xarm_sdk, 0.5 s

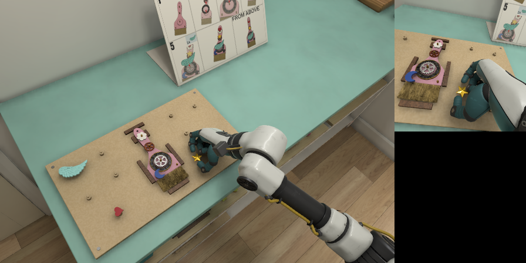R 527 -380 8, 19 41 -89, 90 -43 -1, 18, tips 17 24 107, 17 70 107, 7 44 74, -10 40 66, -21 39 59. Base. Camera 343 -71 670, 29 -48 -83, -76 -64 10
arm.set_servo_cartesian([526.7, -379.7, 7.6, -179.6, -27.0, 64.4])
arm.set_gripper_position(156)
arm.move_thumb(16.7, 24.3, 106.7)
arm.move_index(16.9, 69.7, 107.5)
arm.move_middle(6.6, 44.0, 74.4)
arm.move_ring(-9.9, 39.9, 65.8)
arm.move_little(-21.5, 39.3, 59.5)
base.move(0.0, 0.0, 0.0)

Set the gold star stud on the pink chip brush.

arm.set_servo_cartesian([527.2, -379.9, -1.9, -179.8, -27.0, 64.3])
arm.set_gripper_position(96)
arm.move_thumb(17.7, 29.3, 105.7)
arm.move_index(17.9, 64.7, 107.5)
arm.move_middle(6.6, 44.0, 74.6)
arm.move_little(-21.5, 39.3, 59.6)
